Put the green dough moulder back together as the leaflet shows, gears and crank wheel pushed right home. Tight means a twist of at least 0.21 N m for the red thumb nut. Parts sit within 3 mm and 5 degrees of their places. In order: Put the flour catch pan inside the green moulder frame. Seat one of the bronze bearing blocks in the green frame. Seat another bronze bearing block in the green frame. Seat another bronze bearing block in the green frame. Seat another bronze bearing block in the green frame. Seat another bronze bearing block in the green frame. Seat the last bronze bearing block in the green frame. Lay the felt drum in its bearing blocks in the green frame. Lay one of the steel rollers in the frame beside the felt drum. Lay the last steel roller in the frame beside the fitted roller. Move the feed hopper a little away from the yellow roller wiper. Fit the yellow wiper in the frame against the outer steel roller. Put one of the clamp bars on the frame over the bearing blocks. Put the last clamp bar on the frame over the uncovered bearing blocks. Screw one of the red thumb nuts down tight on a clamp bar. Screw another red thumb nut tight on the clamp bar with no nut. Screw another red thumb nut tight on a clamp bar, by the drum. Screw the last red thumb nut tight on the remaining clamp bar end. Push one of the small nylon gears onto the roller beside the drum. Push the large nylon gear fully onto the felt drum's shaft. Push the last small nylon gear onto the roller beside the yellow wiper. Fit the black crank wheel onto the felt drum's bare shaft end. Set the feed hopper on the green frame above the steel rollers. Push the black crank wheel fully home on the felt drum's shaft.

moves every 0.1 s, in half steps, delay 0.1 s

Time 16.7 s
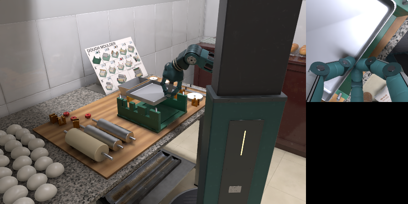C526 R516624514484598513575521437000t500489653i505503649m495503651e601588485

hold
hold
R502506502501500504500
R503516504501498506500
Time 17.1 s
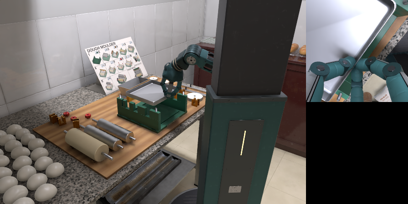C526 R516624514484598513575521438000t500489653i505503649m495503651e601589485

R503528504503498506500
R502538502503498504500
R500546500
R500550500
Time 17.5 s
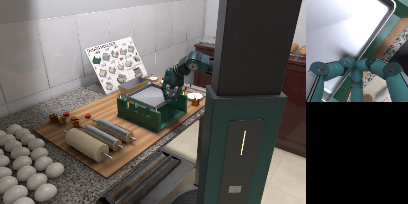C526 R517631514482597513576523439000t500489653i505503649m495503651e605587483

R500552502
R500552500500500500500
R500550500
R500544500
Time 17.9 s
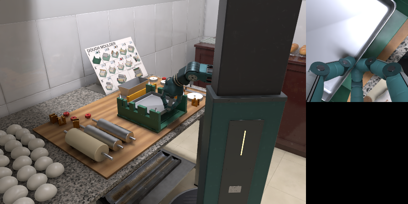C526 R517644514482598513576522439000t500489653i505503649m495503651e605587483

R500536500
R498528500
R498518500500500500500
R500510500i474485477
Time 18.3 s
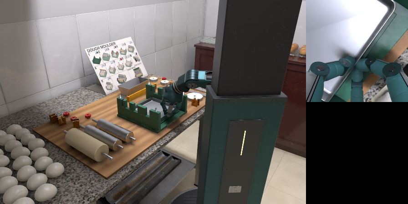C526 R516649515482598513576522439000t500488653i505503649m495503651e604587483

hold
hold
R498500500
hold
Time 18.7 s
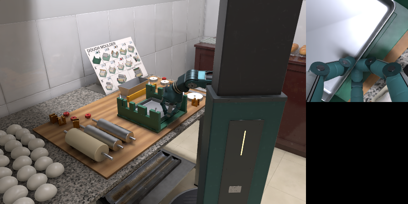C526 R516649515483598513576521439000t500489653i505503649m495503651e603588483

R498500500
hold
R500498500
hold
hold
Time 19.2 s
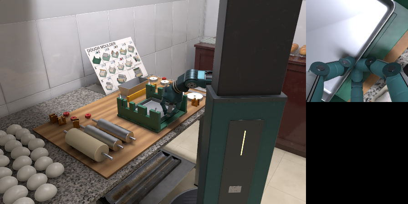C526 R516649515483598513576521439000t500489653i505503649m495503651e603588483

Ri475486477
Rm528484473
Ri476486477
hold
Ri477487477m527484473
Rm527485473
R500500500500500500500t500518490i488493489m514492487
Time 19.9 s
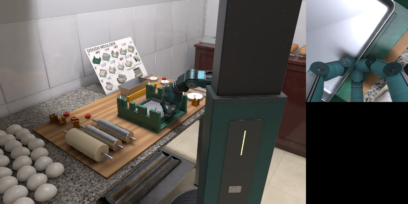C526 R516649515483598512576521439000t500489653i505503648m495503650e604588483

Rt500502500i503501500m498501500
Rt500499500i505503501m495503501
Rt500498500i505503501m495503502
Rt500498499i504502501m496502501
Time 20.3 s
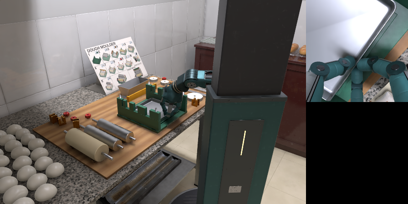C526 R516649515483598512576521438006t500487654i509505648m491505651e603588483

Rt500497499
Rt500496500i504502502m494503501
Rt500497500i504502503m493504502
R500496500
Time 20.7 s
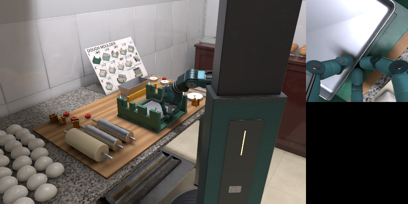C526 R516649515483598512576521439014t500483653i513507650m488507651e603588483

R502484500i502501502m495503502
R500464500m498501501
R500436500m501500500
R501420504498504500500
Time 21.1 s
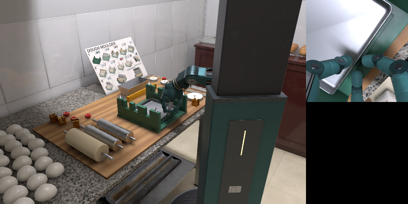C526 R516644515483598512576521439020t500482653i516509652m483510653e604587483

R501418514498510500500
R502430532498522498500
R502450555495540497500i499500500m501499499
R504470573493556497500m501499500
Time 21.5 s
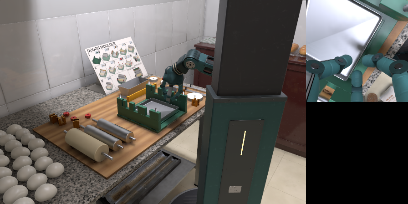C526 R517627521485598513565519426019t500482653i515509652m484509653e598589481

R506484584493564497500
R510492594493570497500
R510496598491572498500
R512500595492572500500
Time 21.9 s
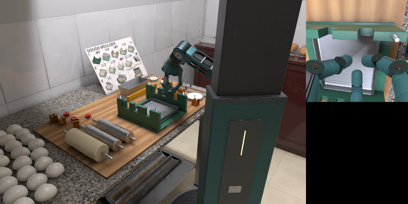C526 R519625540492599512522513403018t500482653i515509652m485509653e581593485

R514508595492572500500
R515522591491570498500
R517538588491566498500
R520552582491562498500
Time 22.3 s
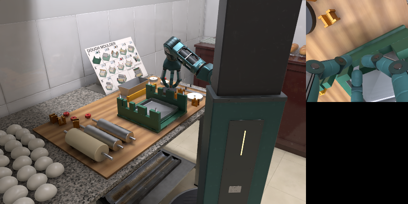C526 R522628557497600507477507403018t500482653i515509652m485509653e569593493

R520564576493558497500
R518564562493548497500
R515552548495536497500
R510534531498524498500
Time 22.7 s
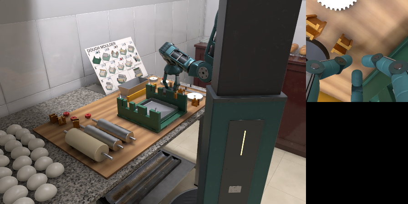C526 R526640571500600501442501419018t500482653i515509652m485509653e559591505

R505516513
R502504502502504500500
hold
hold
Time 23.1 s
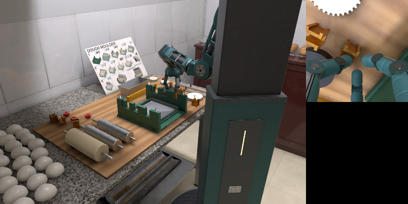C526 R527643574501600501436501424018t500482653i515509652m485509653e557590509

Rt500487499i496497500m505497500
hold
Rt500485500
Rt500483500i498499500
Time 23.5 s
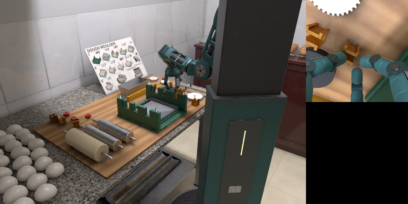C526 R527643574501600501436502424020t500471652i512507652m489507653e557590509

hold
hold
hold
hold
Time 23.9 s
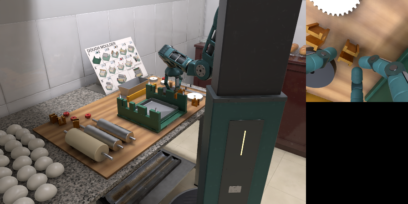C526 R527643574501600501436502424029t500456652i510506652m490506653e557590509

hold
R498508502500498500500
R498520502
R498530502
R498534500500498500500
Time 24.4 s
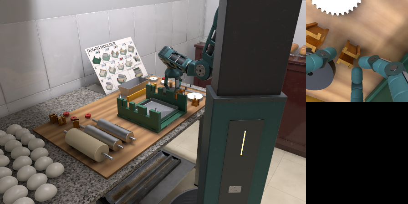C526 R527646574501600501436502423029t500456652i510506652m490506653e557590509

R498534500
R498532500
R500526500
R500516500
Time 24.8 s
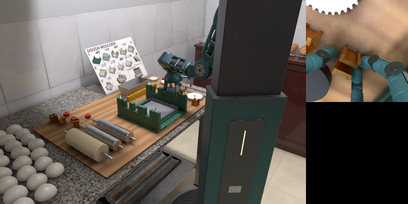C526 R527654574501600501437502422029t500456652i510506652m490506653e556590509

R500508500
hold
Rm499501500
hold
Rt500511500m498501500
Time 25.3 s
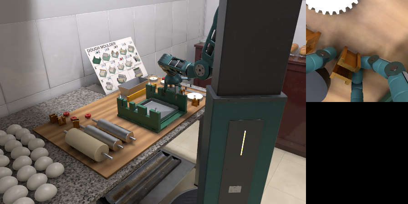C526 R527655574501600501437502422029t500456652i510506652m490506652e556590509

Rt500517500
Rt500516500
Rt500516499m500500501
Rt500518498m502499500
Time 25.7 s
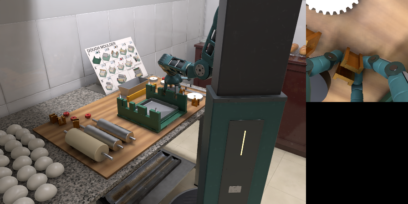C526 R527655575501600501437502422023t500467654i511506653m488507653e556590509

Rt500521496m503498500
Rt500525492i497498500m505497499
R500504498t500528488i496498498m506496497
Ri494497497m508496495
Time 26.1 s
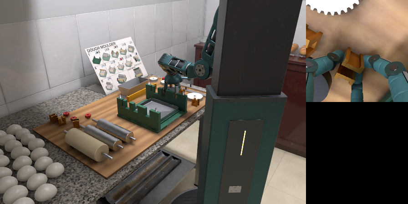C526 R527655575501600502437502422022t500469655i512507654m488507654e556590509

Ri493496496
hold
hold
R500490498
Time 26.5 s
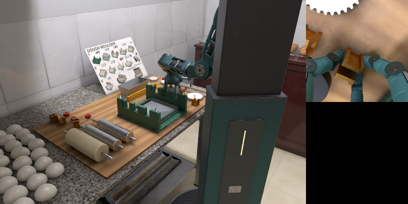C526 R527655575501600502437502422022t500469655i512507653m488507653e556590509

R498476498
R489456496
R478440492
R462428485500502500500
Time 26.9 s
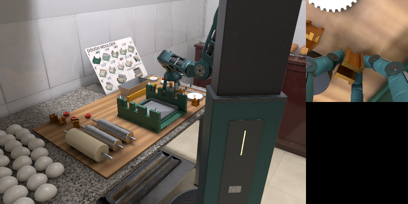C526 R525648574501600501437502422022t500469655i512507653m488507653e556590509

R449426479
R442428474
R437430469
R436444461
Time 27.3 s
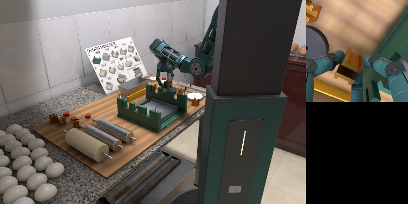C526 R514633569501600502436502423022t500469655i512507653m488507653e551588510

R439464457
R449482459
R463496466
R480500481
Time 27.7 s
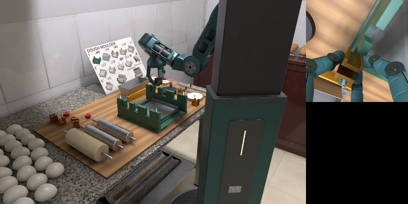C526 R503626561501600502436502423022t500469655i512507653m488507653e544586510

hold
hold
hold
hold
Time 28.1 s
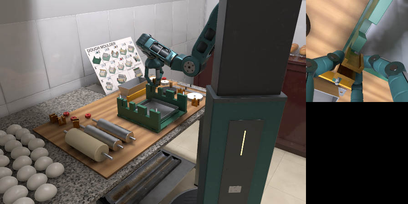C526 R501627559501600501436502423022t500469655i512507653m488507653e542585510

hold
R500502498502500498500
R500504500
R500506500503502495500
R500508500
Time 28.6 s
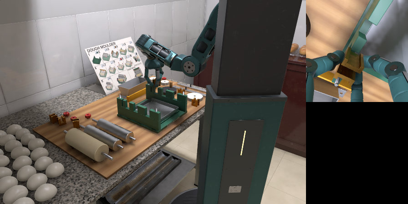C526 R501627559503600502436504423022t500469655i512507653m488507653e542585509

R500510498
R500510500
R500510500
R500510500
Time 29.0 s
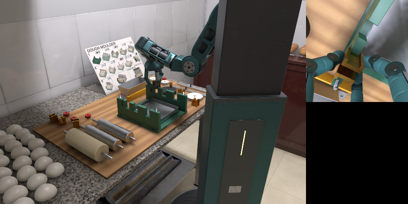C526 R501630559504600503436505424022t500469655i512507653m488507653e542585509

R502510500
R500510500
R500510500
R500510500
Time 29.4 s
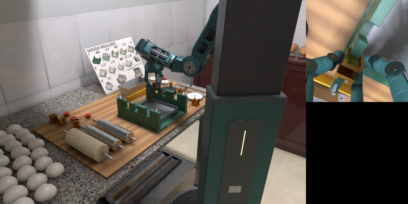C526 R501632559504600503436505424022t500469655i512507653m488507653e542585509

R502510500
R500510500
R500510500
R500510500
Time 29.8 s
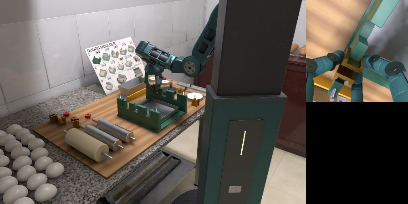C526 R501635559504600503436505424022t500469655i512507653m488507653e543586509

R502510500
R500508500
R500508500
R500508500
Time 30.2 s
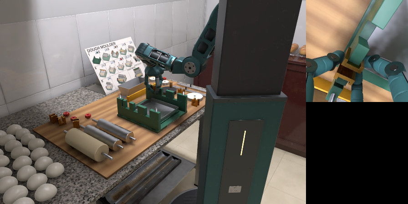C526 R501637559504600503436505424022t500469655i512507653m488507653e543586509

R500508500
R500504500
R500502500
hold
hold
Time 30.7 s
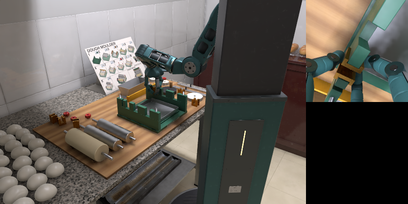C526 R501638559504600503436505424022t500469655i512507653m488507653e543586509

Rt500503499i499500500m501499500
Rt500501500m501500500
Rt500499500i501501500m499501500
R502502500i502501500m498501500
Rt500499499i503502500m497501500
Rt500499499i503502500m497502500
